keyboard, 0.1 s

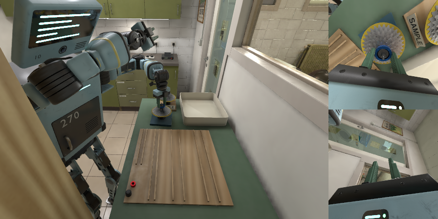R -50 109 843, 44 -2 90, -49 -84 22, 29. L -11 558 901, 0 100 1, 75 0 66, 43. Base. Camera 688, 1 55 83, 100 -1 0

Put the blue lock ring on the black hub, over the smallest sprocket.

L> x9
